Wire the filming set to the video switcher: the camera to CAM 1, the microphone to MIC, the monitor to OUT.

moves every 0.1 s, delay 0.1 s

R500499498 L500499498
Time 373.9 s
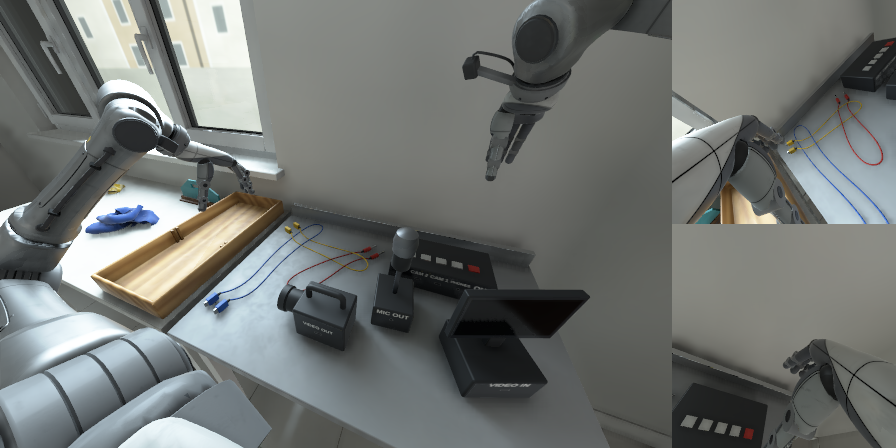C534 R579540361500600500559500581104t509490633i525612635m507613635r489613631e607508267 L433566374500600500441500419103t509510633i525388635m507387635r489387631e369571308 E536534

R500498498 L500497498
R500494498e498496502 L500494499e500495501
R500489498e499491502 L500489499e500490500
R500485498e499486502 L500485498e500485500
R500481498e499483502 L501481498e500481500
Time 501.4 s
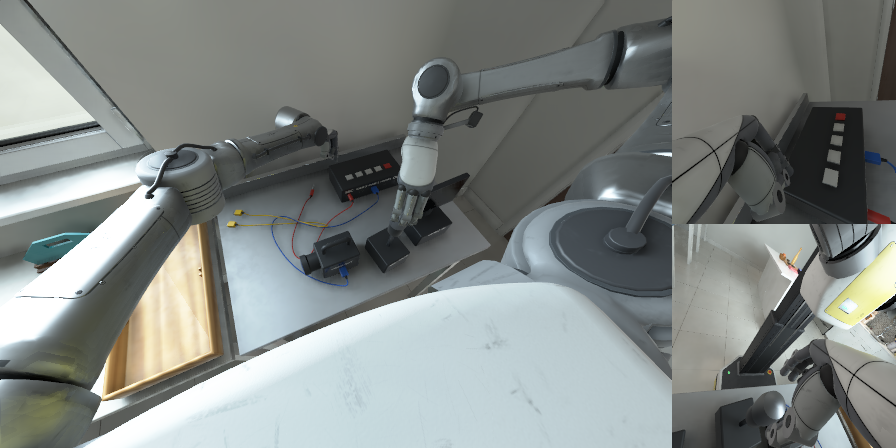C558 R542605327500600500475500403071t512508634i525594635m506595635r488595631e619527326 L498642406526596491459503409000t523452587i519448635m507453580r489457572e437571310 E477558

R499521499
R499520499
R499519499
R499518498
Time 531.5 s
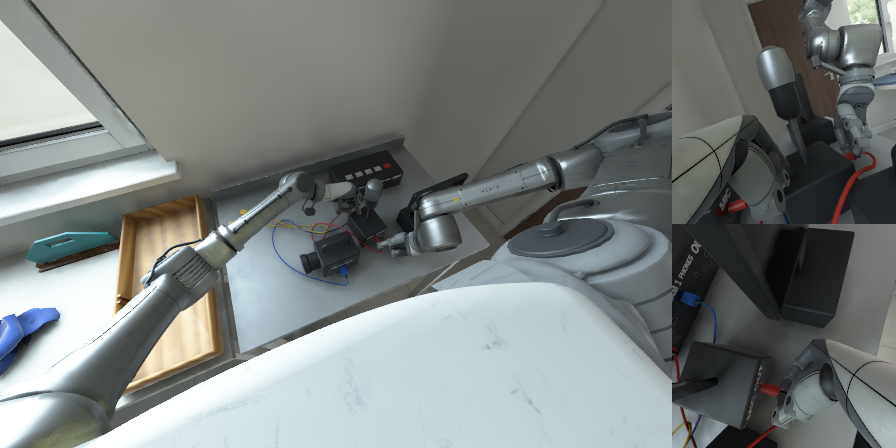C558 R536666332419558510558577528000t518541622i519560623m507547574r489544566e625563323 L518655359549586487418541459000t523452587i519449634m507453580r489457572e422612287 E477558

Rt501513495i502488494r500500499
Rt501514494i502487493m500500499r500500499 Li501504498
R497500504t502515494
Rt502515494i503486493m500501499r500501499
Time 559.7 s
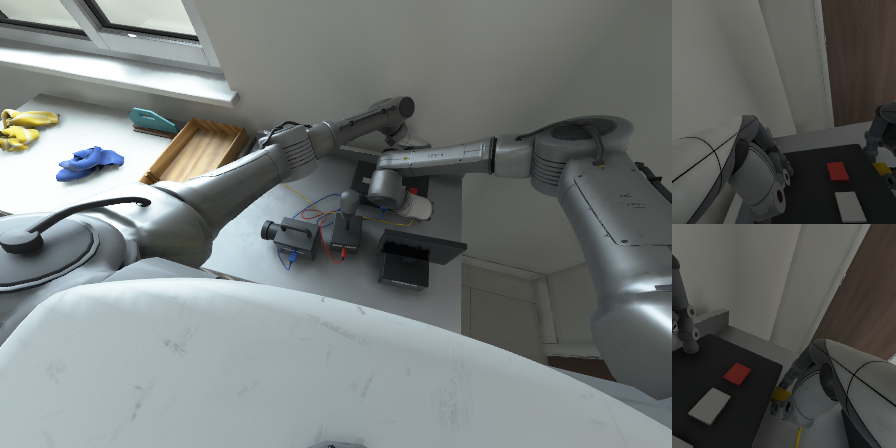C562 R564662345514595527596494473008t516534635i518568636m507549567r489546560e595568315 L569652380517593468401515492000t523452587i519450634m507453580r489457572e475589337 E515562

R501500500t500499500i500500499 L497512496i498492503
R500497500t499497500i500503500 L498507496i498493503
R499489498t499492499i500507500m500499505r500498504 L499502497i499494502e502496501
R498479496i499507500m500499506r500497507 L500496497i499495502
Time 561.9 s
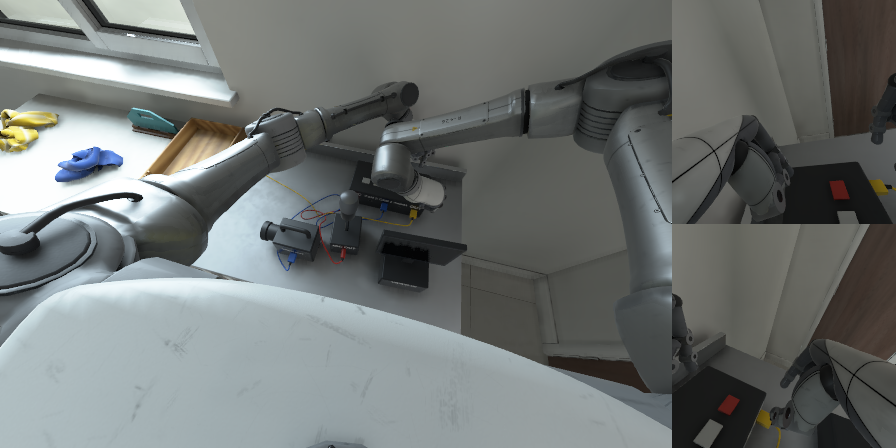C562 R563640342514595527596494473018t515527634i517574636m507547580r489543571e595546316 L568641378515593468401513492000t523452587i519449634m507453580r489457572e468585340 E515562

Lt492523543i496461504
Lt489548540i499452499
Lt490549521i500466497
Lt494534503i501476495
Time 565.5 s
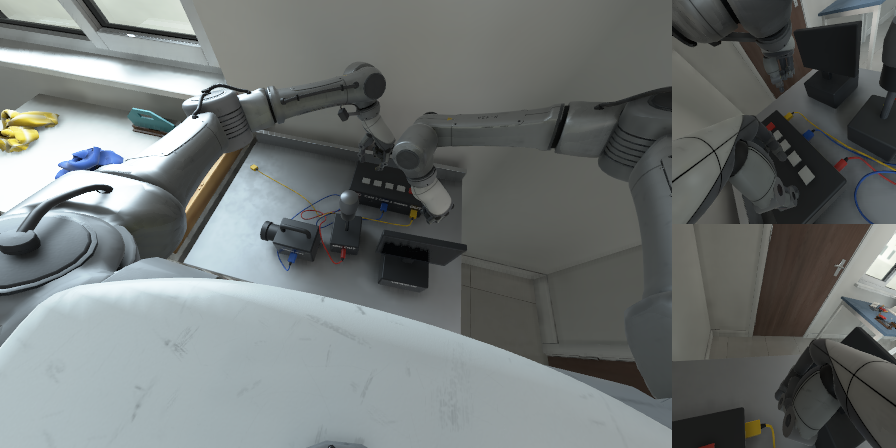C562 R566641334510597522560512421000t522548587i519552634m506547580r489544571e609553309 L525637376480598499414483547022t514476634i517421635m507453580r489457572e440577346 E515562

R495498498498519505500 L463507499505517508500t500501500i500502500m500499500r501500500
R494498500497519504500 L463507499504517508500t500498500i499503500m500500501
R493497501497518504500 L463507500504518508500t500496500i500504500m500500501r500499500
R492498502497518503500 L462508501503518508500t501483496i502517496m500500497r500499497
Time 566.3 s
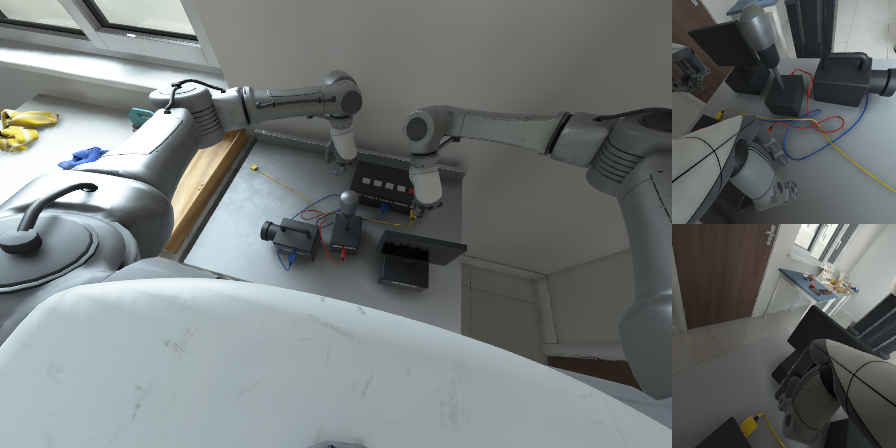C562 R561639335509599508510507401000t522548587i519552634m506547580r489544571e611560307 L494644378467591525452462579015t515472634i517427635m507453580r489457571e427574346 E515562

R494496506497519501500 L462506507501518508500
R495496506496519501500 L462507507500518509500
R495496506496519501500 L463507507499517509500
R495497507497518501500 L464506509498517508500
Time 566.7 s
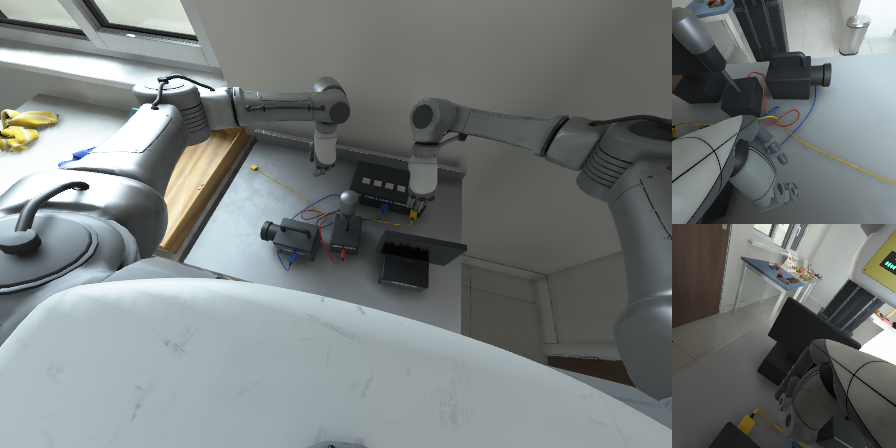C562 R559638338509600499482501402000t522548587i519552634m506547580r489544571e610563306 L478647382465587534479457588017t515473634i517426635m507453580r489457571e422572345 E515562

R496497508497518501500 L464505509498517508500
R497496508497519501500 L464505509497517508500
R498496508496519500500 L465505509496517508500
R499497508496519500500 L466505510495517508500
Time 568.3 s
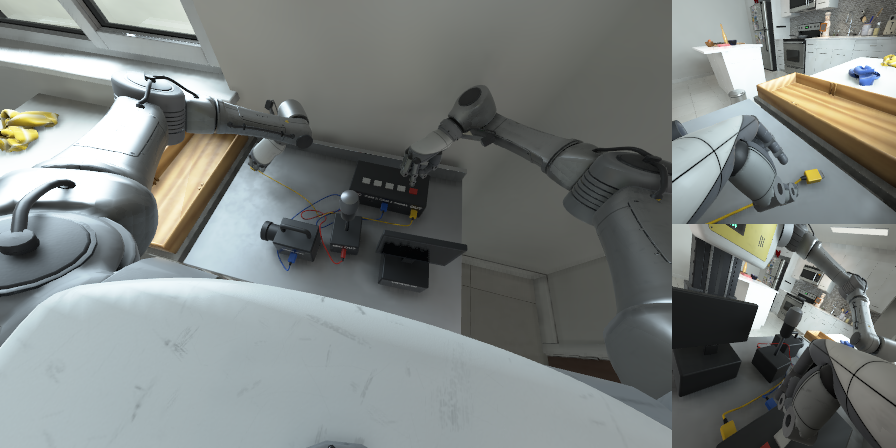C562 R556634355487595473407479471000t522548587i519552634m506547580r489544571e613574301 L429656395464587533562496579017t515473634i517426635m507453580r489457571e413569343 E515562

R500499508496514502500 L493501500498503502500
R501499507496512502500 L496500500498502501500
R501499507497511501500 L498499499499501501500
R500498506497510501500
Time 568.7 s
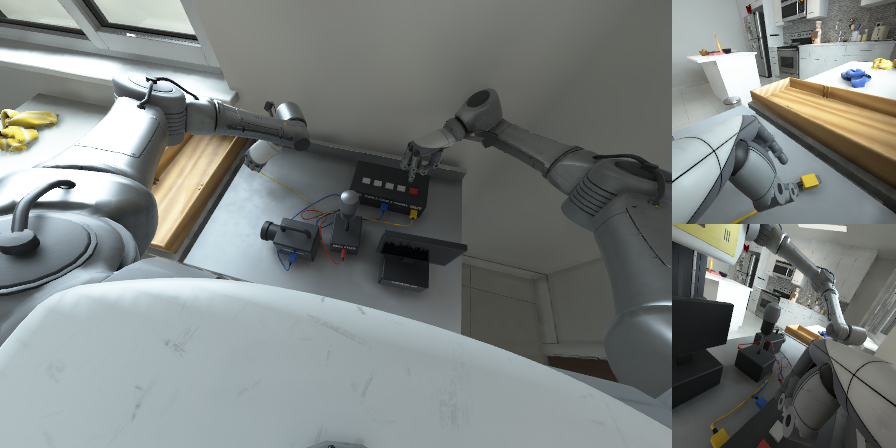C562 R556634359479593470404475491000t522548587i519552634m506547580r489544571e613576300 L426656395463587531565500576017t515473634i517426635m507453580r489457571e413569343 E515562

R500499505497509501500
R500499504497508501500
R500499503498507500500
R500499502499505500500
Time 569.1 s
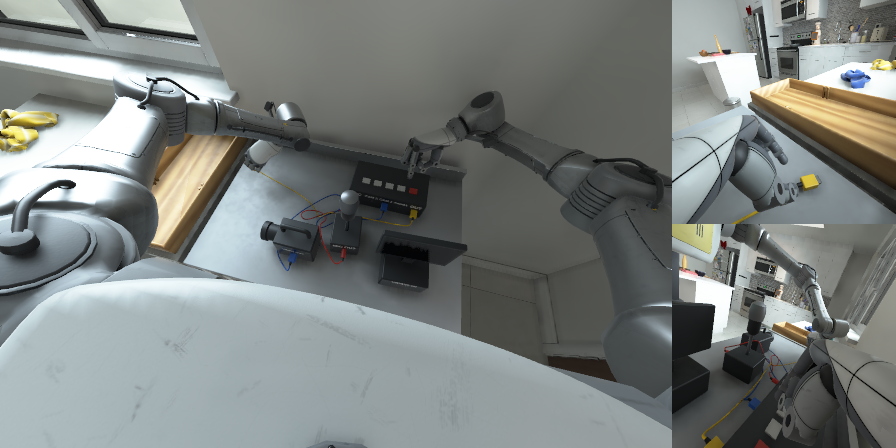C562 R556633361474591469404474504000t522548587i519552634m506547580r489544571e614578299 L426656395463587532565500576017t515473634i517426635m507453580r489457571e413569343 E515562

hold
hold
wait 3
R501499498 L501499499
hold
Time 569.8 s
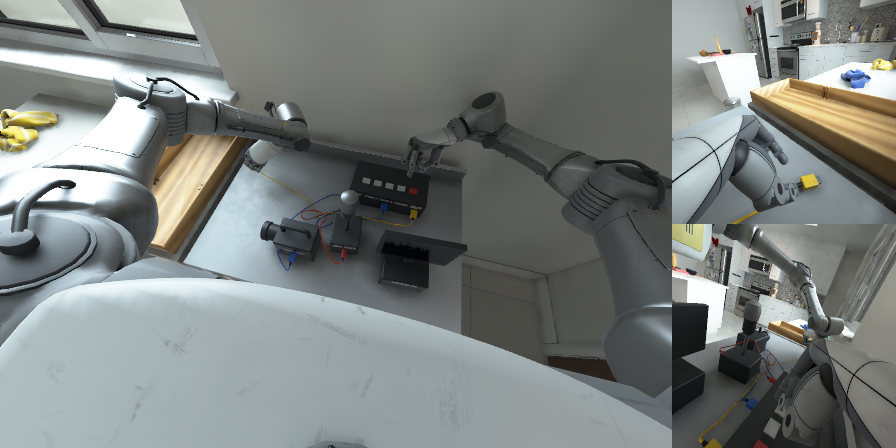C562 R555634362473591469404474507000t522548587i519552634m506547580r489544571e614578299 L426656395463587532565500576017t515473634i517426635m507453580r489457571e413569343 E515562

hold
hold
R500499500499502500500
R500499501498504500500
R500499502498504500500
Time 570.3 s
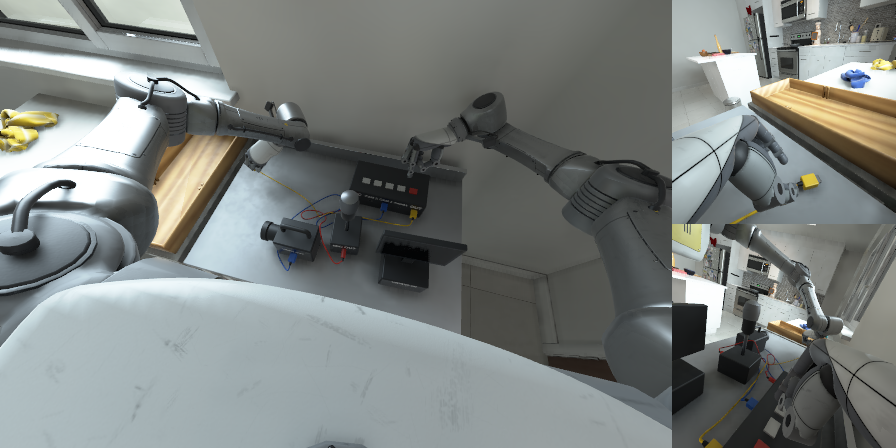C562 R556634362473591469404474509000t522548587i519552634m506547580r489544571e614578298 L426657395463587532565500576017t515473634i517426635m507453580r489457571e414569343 E515562

R500498502499504500500
hold
hold
hold
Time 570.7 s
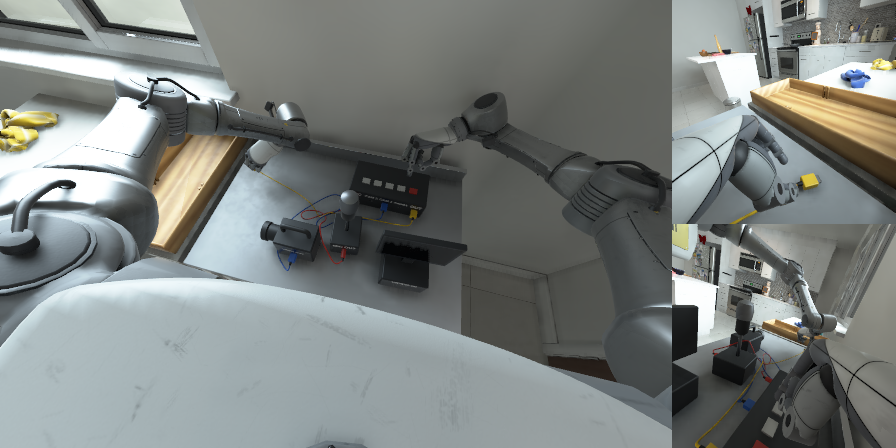C562 R556633363471590469404474514000t522548587i519552634m506547580r489544571e614578298 L426657395463587532565500576017t515473634i517426635m507453580r489457571e413569343 E515562

L492507506497501496500
L484516512493502492500
L483520513493501492500
L487520509496501494500
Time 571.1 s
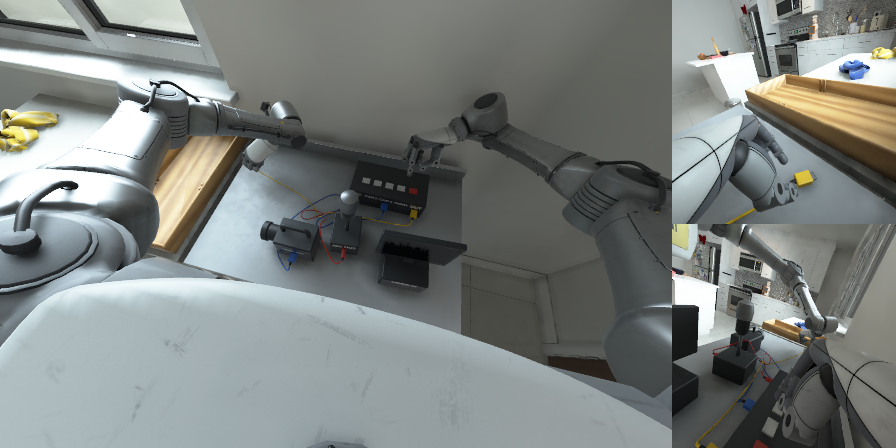C562 R556633363471591469404474514000t522548587i519552634m506547580r489544571e614578298 L423661398469591526566501575017t515473634i517426635m507453580r489457571e414571343 E515562

L493517505
L496514502
L498510500
L499507499
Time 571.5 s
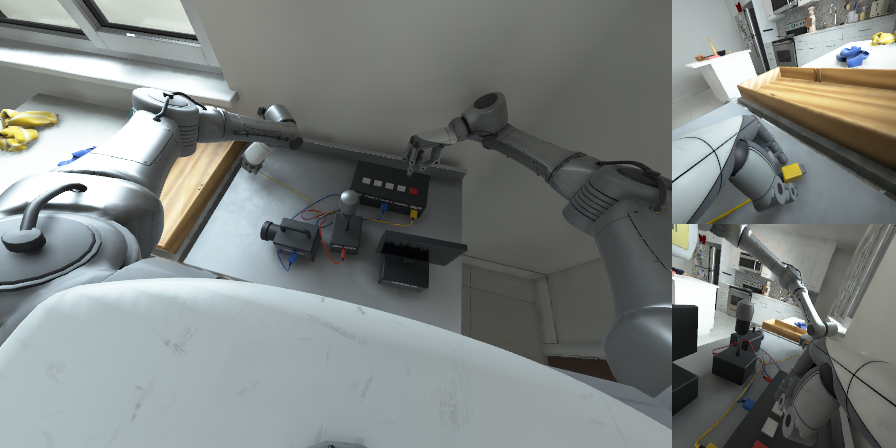C562 R556633363471591469404475514000t522548587i519552634m506547580r489544571e615578298 L420668401473593524566500575017t515473634i517426635m507453580r489457571e416575342 E515562

L500503499500500500500
L500502498
R500500499
hold
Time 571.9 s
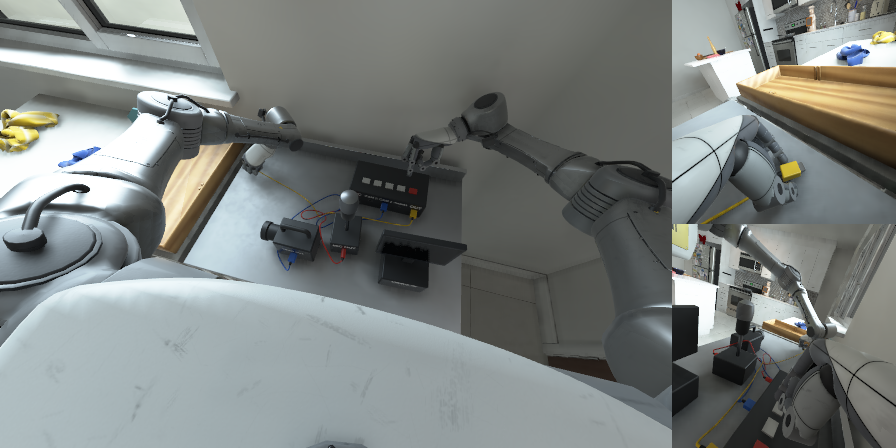C562 R556633364471591469404474514000t522548587i519552634m506547580r489544571e614578299 L420670401473593525566500575016t515472634i517426635m507453580r489457571e417577343 E515562

Lt500501500
L500500498
Lt500500501i500501500
Lt501497500i500504500
Lt501496500
Lt501495500i500504500
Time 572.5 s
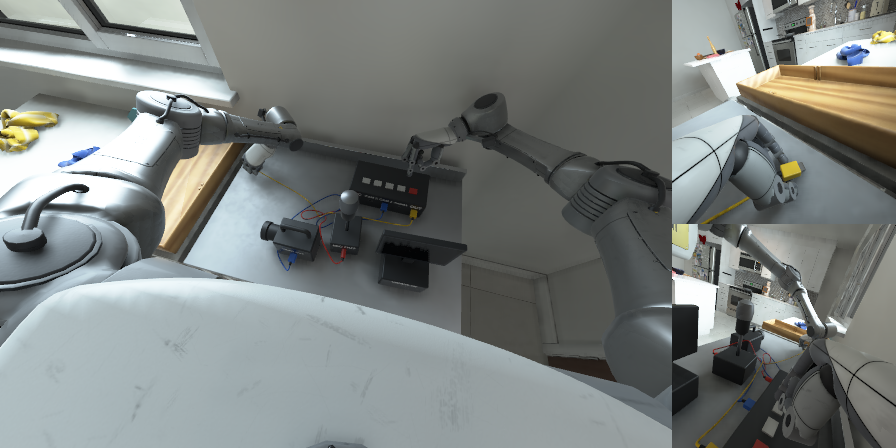C562 R556633363471590469404474514000t522548587i519552634m506547580r489544571e614578298 L420669401473593525566499575014t515472634i517429635m507453580r489457571e417577342 E515562

Li500504500
L499500498t501496500i500504500
Lt501495500i500505500
Li500505500
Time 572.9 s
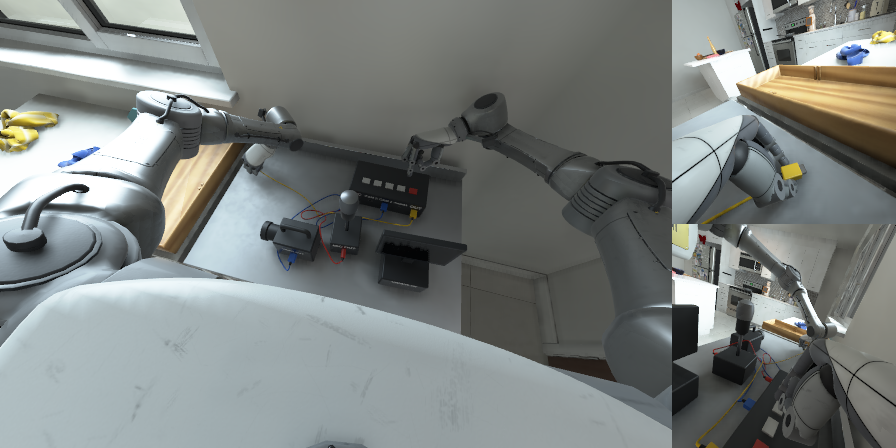C562 R556633363471590469404474514000t522548587i519552634m506547580r489544571e614578298 L420669401473593525566499575009t515468634i517433636m507453580r489457571e417577342 E515562

Lt500497499i500503499m500500499
Lt501492498i501507498m500500497r500499497
Lt501492498m500500496r500500497
Lt501491498i501507498r500500497
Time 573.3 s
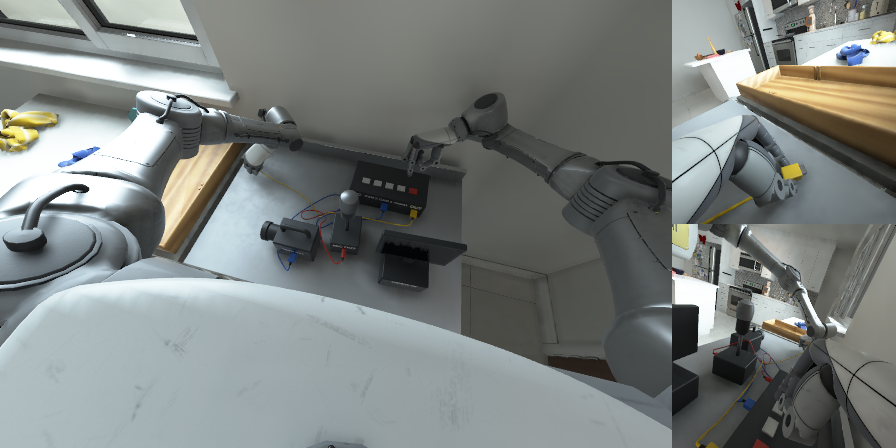C562 R556633363471590469404474514000t522548587i519552634m506547580r489544571e614578298 L420669401473593524566500575008t515468634i517435636m507453578r489456569e417577342 E515562

Lt501491498m500500497r500500497
Lt501491498m500500497r500500497
Lt501491498m500500497r500500497
Lt501491498m500500497r500499497
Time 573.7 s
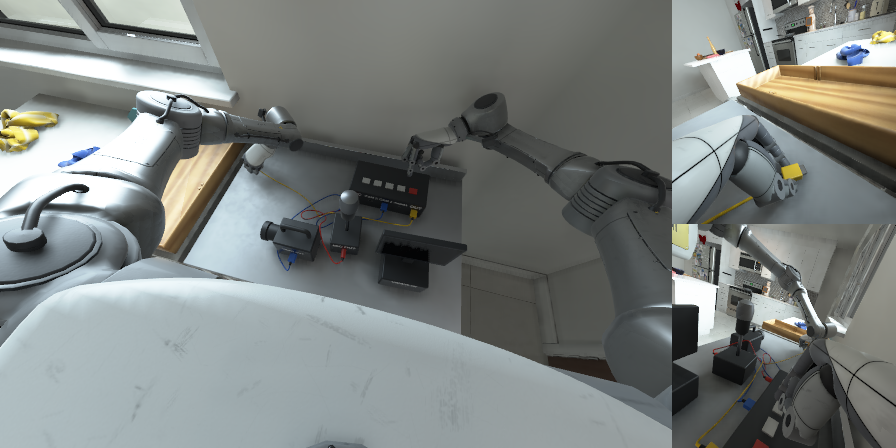C562 R556633363471590469404474514000t522548587i519552634m506547580r489544571e614578298 L420669401473593524566500575008t515468634i517435636m507453574r489457566e417577342 E515562

hold
Lt501491498m500500497r500499498
hold
L499499498t501491498m500499498r500499499
L499497498
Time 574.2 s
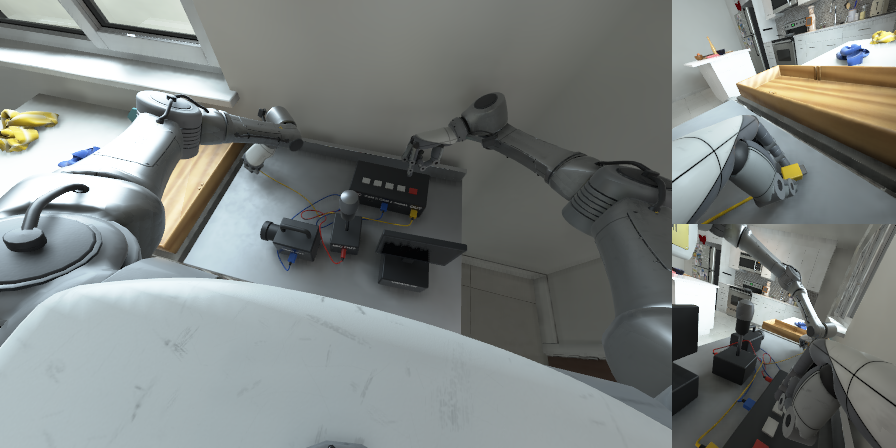C562 R556633363471590469404474514000t522548587i519552634m506547580r489544571e614578298 L420669401473593524566500575008t515468634i517435636m507452571r489455562e417577342 E515562

L499493499
L500489499t501494499i501505499
L501486499t500495499m500501502r500500502
L500485498t500494499
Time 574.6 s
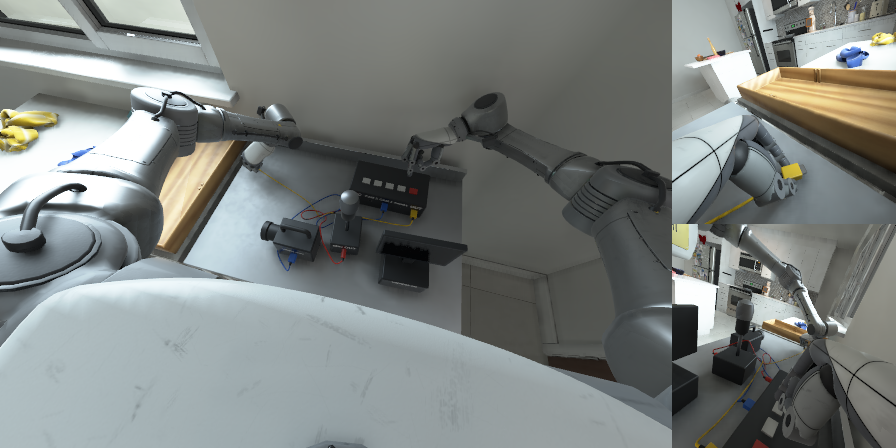C562 R556633363471590469404474514000t522548587i519552634m506547580r489544571e615578298 L420667401473593524566500575008t516467635i517434636m507452570r489455562e416575342 E515562

L500485498t500494499m500501502r500501502
L500490499t500494498i500505498m500500502
L500495499
hold
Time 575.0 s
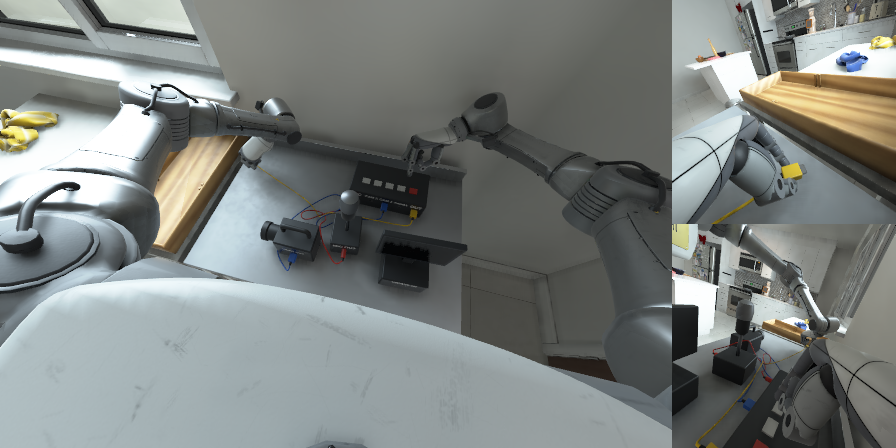C562 R556633363471591469404474514000t522548587i519552634m506547580r489544571e615578298 L420662401473593524566500575007t516467634i517434636m507453573r489455564e414572343 E515562

hold
hold
L505485499t500493499i501507498r500500501
L509472500t501489498i502512497
L512466500500502500500t501483495i503517494m500500498r500499498
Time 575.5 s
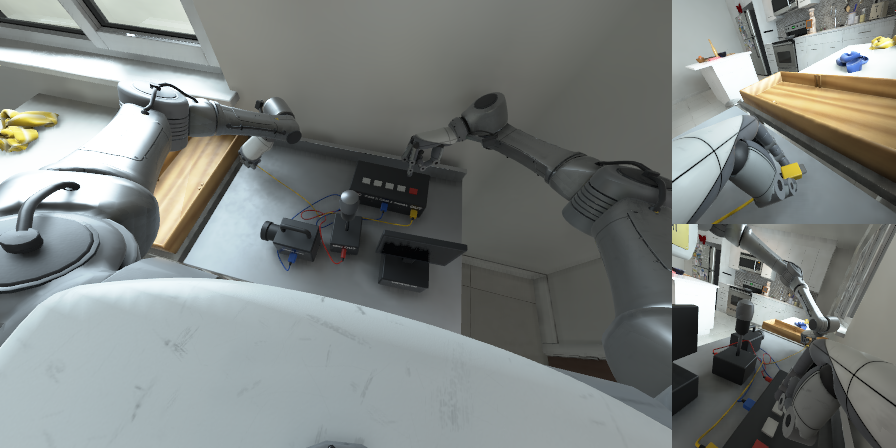C562 R556633363471590469404474514000t522548587i519552634m506547580r489544571e615578298 L420661400473593524566500575007t516467634i517434635m507452573r489456565e413571343 E515562

L515468500500505500500t501479493i503520492m500500497e502481505
L517469501500508500500t502476492i504523491m500500497r500499497e504478506
L520471501500511500500t502473490i505525489m500499497r500499498e508474508
L522472500500513500500t502470488i505528487r500499498e506476506
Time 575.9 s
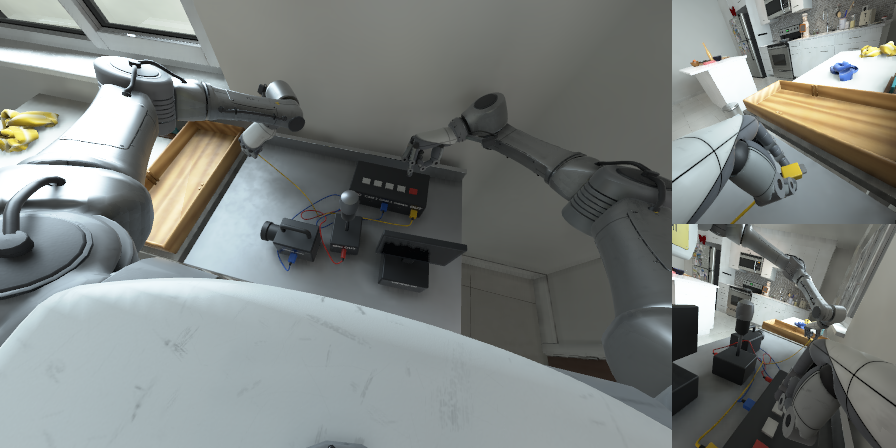C562 R556634363471590469404474514000t522548587i519552634m506547580r489544571e615578298 L426648402475593526571499570006t516466634i517435635m507452570r489454562e412562344 E515562

L522474500500514500500t503468486i506531485e508477506
L514484499499509500500t503468487m500500499e509486505
L505493499t503469487
L500499499500501500500t502472489i504528488
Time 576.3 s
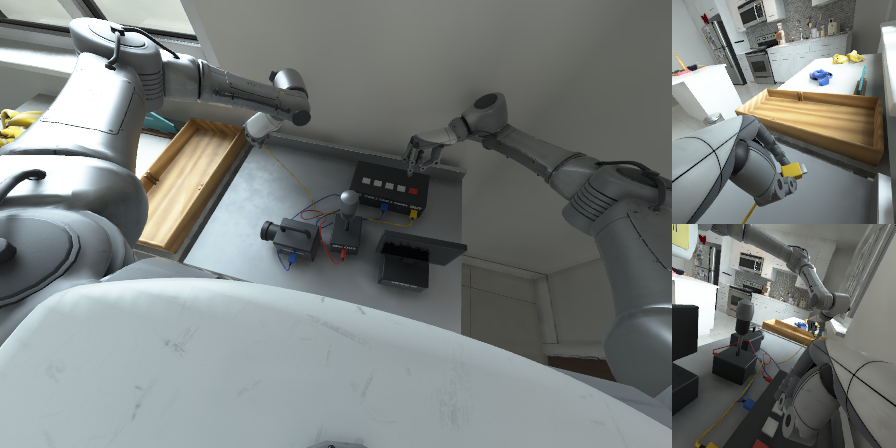C562 R556633363471590469404474514000t522548587i519552634m506547580r489544571e614578298 L434638402479593530582500557006t516465634i518435635m507451568r489454561e413552346 E515562

Lt501480493i503520492m500500499r500499499
L500499499500500500500t500486496i501515495
Lt501486496
Lt501485495
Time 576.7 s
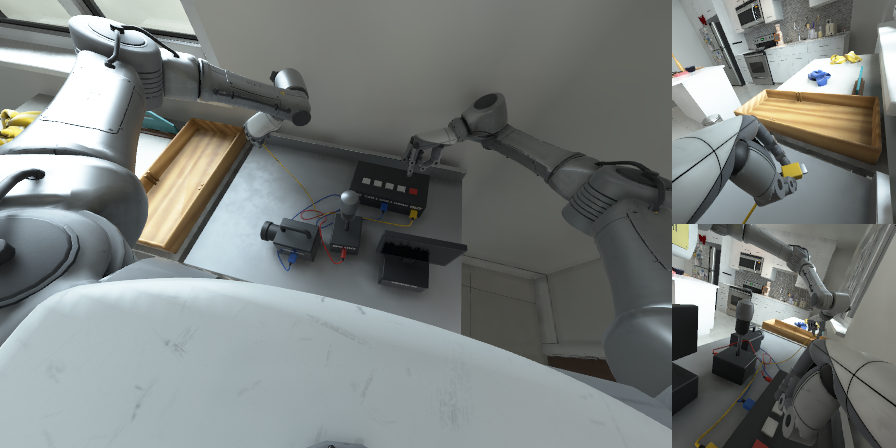C562 R556634363471590469404474514000t522548587i519552634m506547580r489544571e615578298 L435638402480593530583500556007t516466634i518435635m507451567r489453560e413552346 E515562

Lt501485495r500501500
Lt501485495 B499499500
Lt501485496 B493495500
Lt501485496 B482488500
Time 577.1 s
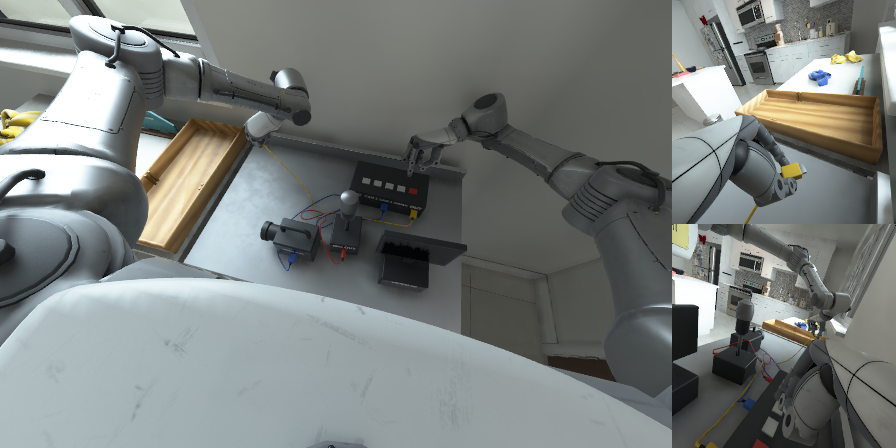C562 R556634363471590469404474514000t522548587i519552634m506547580r489544571e615578298 L435638402480593530583500556007t516466634i517435635m507451567r489453560e413552346 E515562

Lt501485496 B469479499
Lt501484495 B458472499
Lt501484495 B452468499
Lt501484495 B451467499
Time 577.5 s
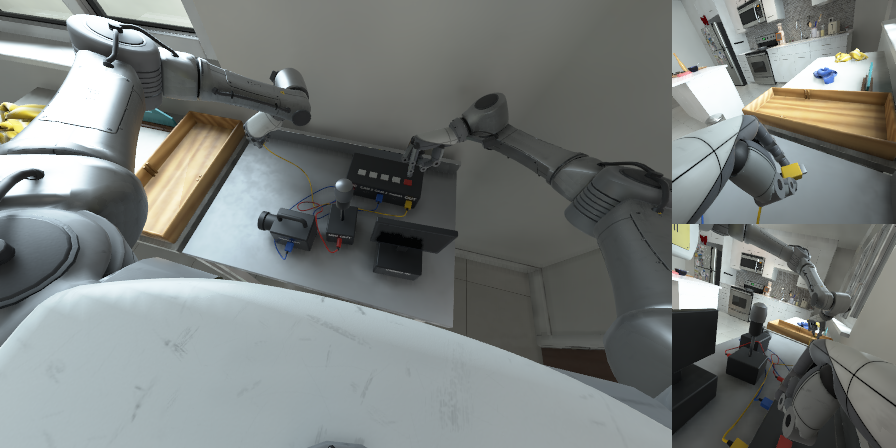C562 R556634362472590468404475514000t522548587i519552634m506547580r489544571e616578296 L435639401480593530583500557007t516466634i517435635m507451567r489453560e413551344 E515562

Lt501485495 B454468498
Lt501485495 B460473499
Lt501485496 B471480499
Lt501485496 B484489500
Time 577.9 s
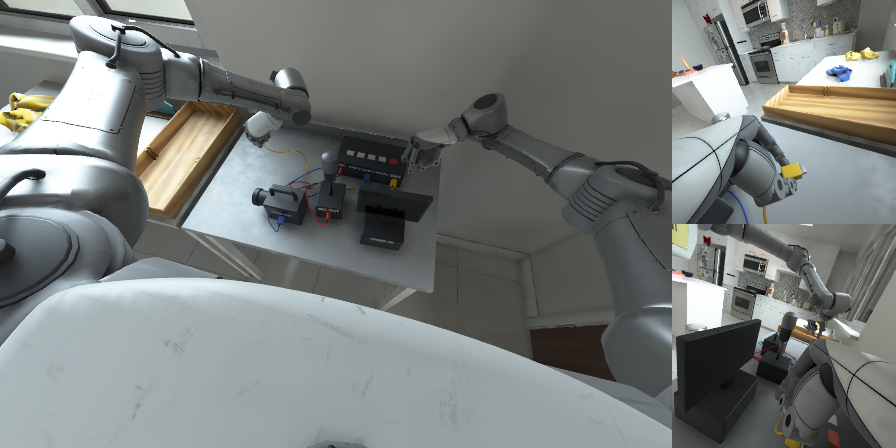C562 R556633364471591469404474514000t522548587i519552634m506547580r489544571e614578300 L434638403479593530582500557007t516466634i517435635m507451567r489453560e413552347 E515562

Lt501485496
Lt501484495
Lt500484495
Lt500484495
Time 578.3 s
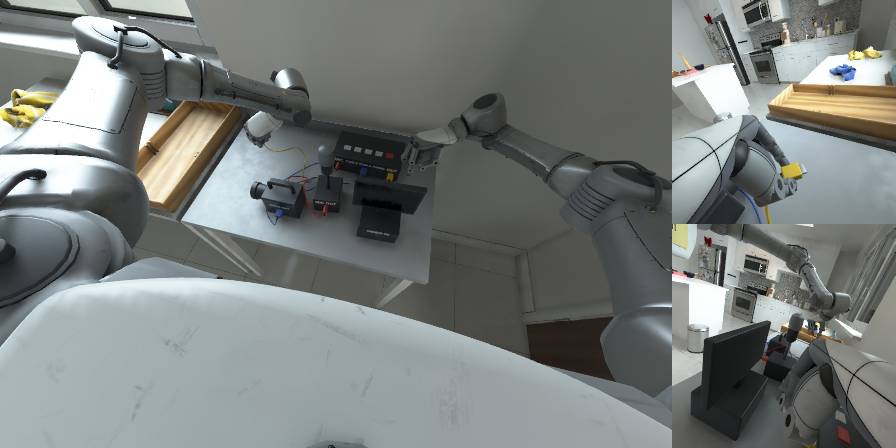C562 R556634364471590469404474514000t522548587i519552634m506547580r489544571e614578299 L435638403479593530583500556007t516466634i517435635m507451567r489453560e413552347 E515562

Lt500485496
Lt500485496
Lt500485495
Lt500484495
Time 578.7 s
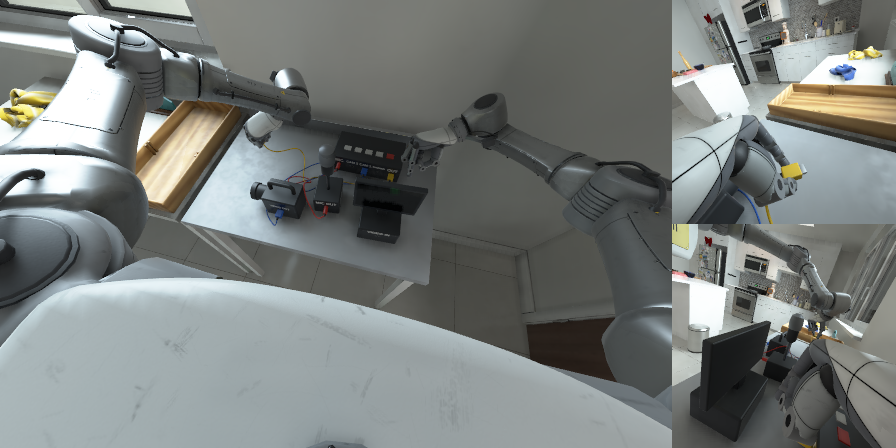C562 R556633363471591469404474514000t522548587i519552634m506547580r489544571e614578298 L435638402480593530583500556007t516467634i517435635m507451567r489453560e413552346 E515562

Lt500484495
Lt500485496
Lt500485496
R499500496 L504496498t500485496
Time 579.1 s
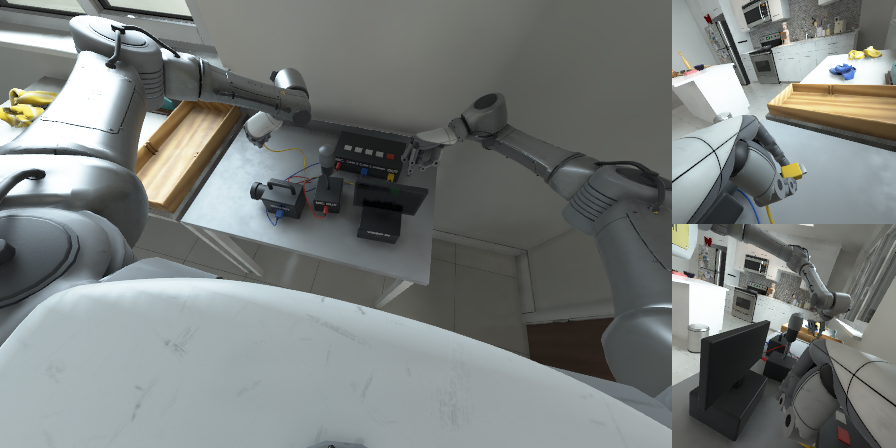C562 R556634363471590469404474514000t522548587i519552634m506547580r489544571e614578298 L435638402480593530583500556007t516466634i517435635m507451567r489453560e413552346 E515562

R491507492 L519490500t500484495
R483514486 L535482501501501499500t500484495e527488509
R477519481500499500500 L545477501502502499500t500483494i503517494e535481511
R475522479 L548474501502502499500t500485495i503515495e537482510
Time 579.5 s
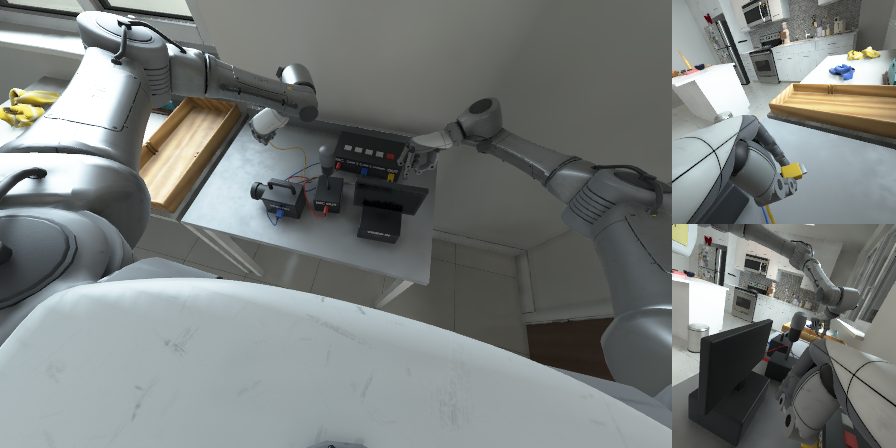C562 R552637361471591469404475514000t522548587i519552634m506547580r489544571e615580297 L442635403480593530583499556007t516466634i517435635m507451567r489453560e418550348 E515562

R474521479e496511499 L549473499501502499500t500485496e540481508
R476518481e495515497 L549473498501502499500t500485496e539483506
R479514484 L549472496501502499500t500485496e540484505
R483513487500500501500 L548473494501502499500t500485496e540480502
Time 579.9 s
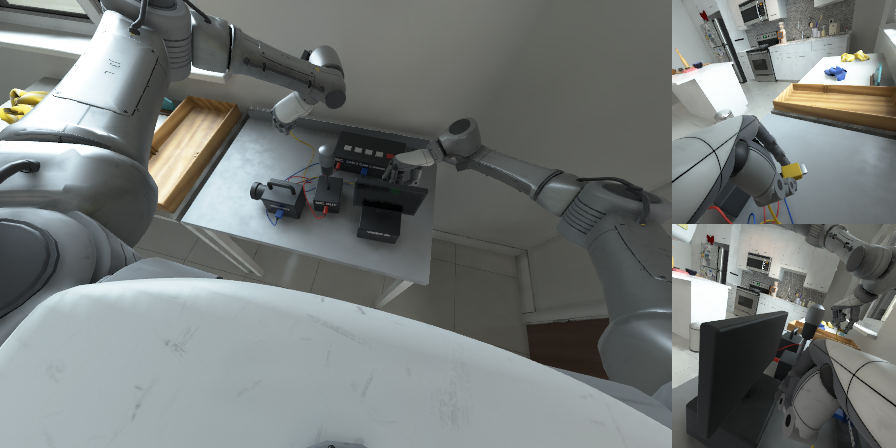C562 R542645353472591468404475513000t522548587i519552634m506547580r489544571e615585295 L462624403482593533584497553007t516466634i518435636m507451567r489453560e431541351 E515562

R490512493 L548473491501503498500t500485496e538481501
R497513496500499500500 L547474487501503498500t500485495e532486499
R500512498 L546475482500503498500t500485495e528493499
R499511497 L544478476500503497500t500483495i502517494m500500501e523496499
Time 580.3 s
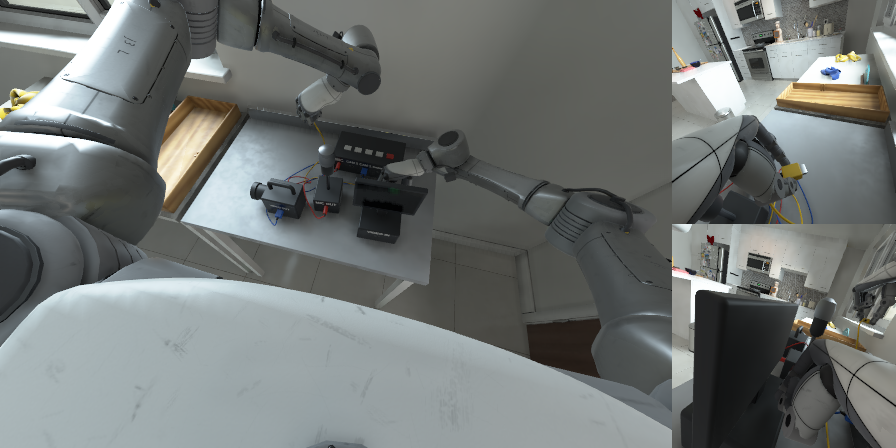C562 R537650350471590468404474513000t522548587i519552634m506547580r489544571e613589293 L479615401485592535586494551007t516466634i518435636m507451567r489453560e445532351 E515562

R499509497 L540481469499504497500t501480493i503520492e518494498
R499510496i500499500 L536483463498504496500t501477492i503523491
R500514496 L531488458498503496500t502474490i504526489
R500516495i500502501 L526492454497503495500t502471488i504528487
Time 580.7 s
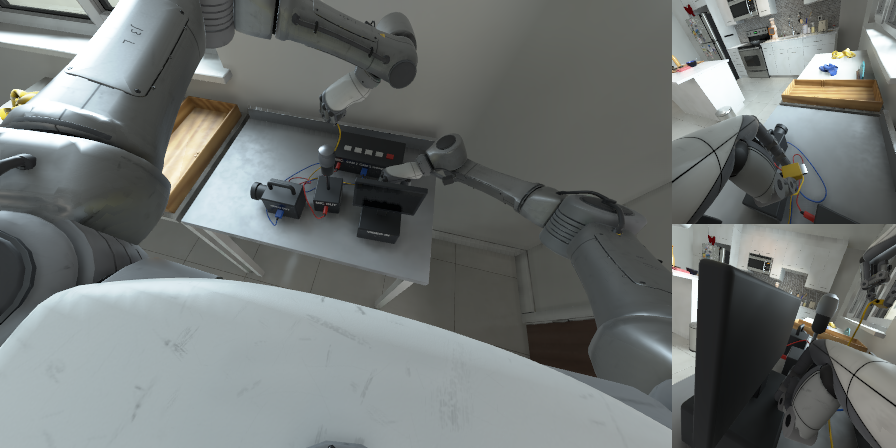C562 R537654350471590468404474512000t522548587i519550634m506547580r489544571e612591294 L499606389491593536589491546006t516466634i518435635m507452568r489453560e452529351 E515562

R500516495i500502501 L521496451496503495500t503468487i506531486
L517499450496503495500t502468487i506531485e504493498
Ri499504501 L514502448497503496500t503469487e504494498
Ri499503501 L511503447497504496500t503468487
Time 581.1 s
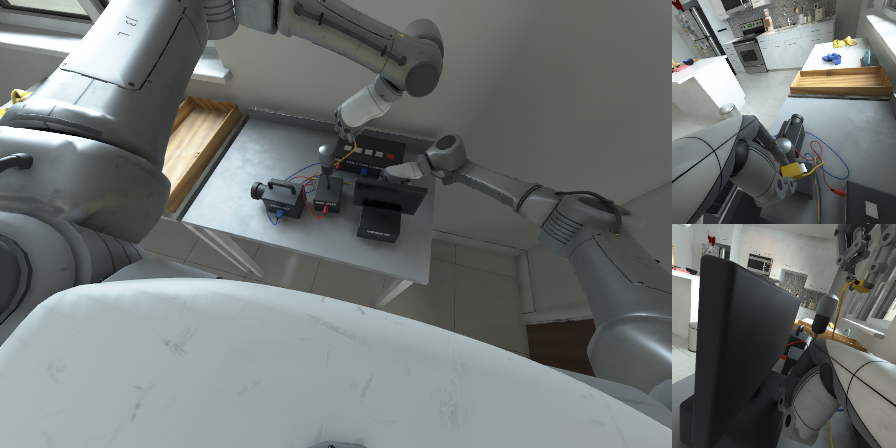C562 R537654351470590469404473512000t522547587i519549634m506547580r489544571e611591294 L510603369499594533590486542006t516466634i517435635m507452568r489453560e455526351 E515562

Ri499504501 L509505446496504496500t502468487
R500516495 L508507447497504496500t502469487
Ri499504501 L507509446497505496500t502468487
Ri498507502 L508511447498506497500t502468487e519505498
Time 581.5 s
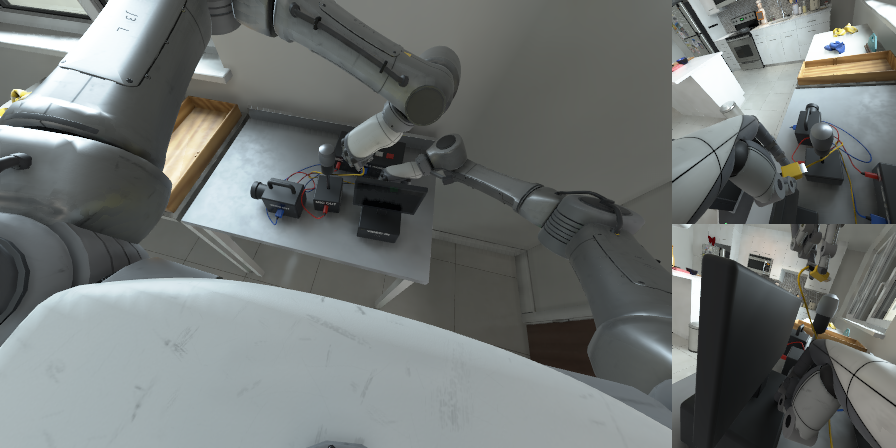C562 R537653351470590469404473512000t522547587i519549633m506547580r489544571e611591295 L514605347506595530591482537006t516466634i518435635m507452568r489453560e457525351 E515562

Ri498508503 L510516448500507498500t502468487
L512522451502509500500t502468487
Ri499506502 L514530457504512502500t502468487
L515537465506513504500t502468487
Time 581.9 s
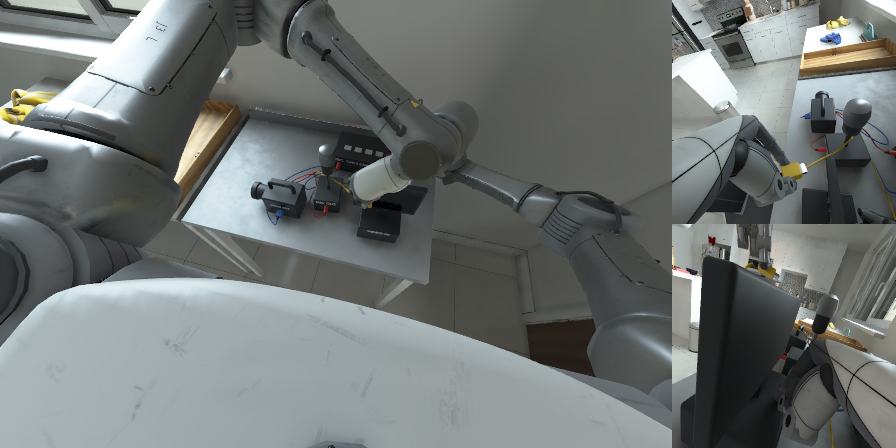C562 R537653351470590469404473512000t522547587i519550634m506547580r489544571e611591295 L519612326511594531594480527006t516466634i518435635m507452568r489453560e468529350 E515562

Ri499504501 L515545476507514505500t502468487
Ri498506502 L514550485508514506500t502468487
L512553492508513507500t502469487
L510553496508512507500t502469487
